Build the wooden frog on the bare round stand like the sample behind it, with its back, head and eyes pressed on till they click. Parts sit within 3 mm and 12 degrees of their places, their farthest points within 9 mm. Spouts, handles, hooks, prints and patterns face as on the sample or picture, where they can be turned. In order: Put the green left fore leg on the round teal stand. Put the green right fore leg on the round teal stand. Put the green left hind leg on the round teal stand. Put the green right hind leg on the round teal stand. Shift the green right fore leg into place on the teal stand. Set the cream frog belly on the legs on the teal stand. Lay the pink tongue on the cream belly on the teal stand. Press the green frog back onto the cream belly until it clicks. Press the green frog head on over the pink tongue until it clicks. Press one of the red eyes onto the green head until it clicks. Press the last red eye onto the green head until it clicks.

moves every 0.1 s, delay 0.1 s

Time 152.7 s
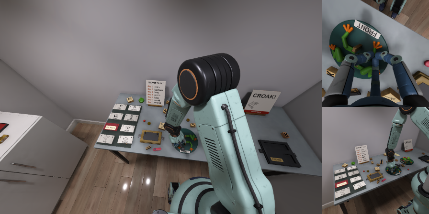C552 R529684314524597493405525517003t500488646i506504646m492505646e524539301

hold
R499500500501500502500i500499499m503496497
R500500500501500504500
R501501499501500506500
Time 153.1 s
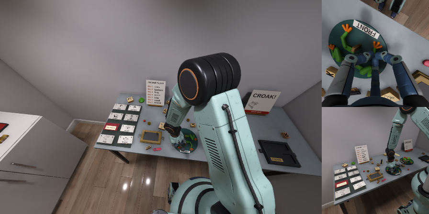C552 R528684314522597493404523518003t500488646i506504645m492504646e524538300

R502500500502500508500i497499499
R502500500502500508500
R501501500502500507500
Ri498499499m503496498
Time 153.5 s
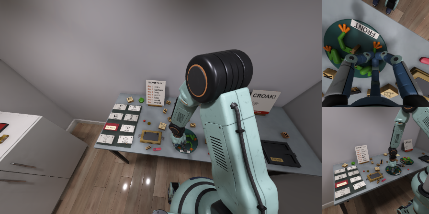C552 R529684314512599496402512518003t500488646i506504645m492504646e528537300

Ri498498499
hold
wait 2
R499501501
R498501501
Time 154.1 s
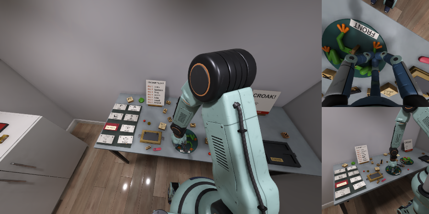C552 R529684313510599497402510518002t500488646i506504645m492504646e529536300

R498501501
hold
hold
R500501501
R501501501
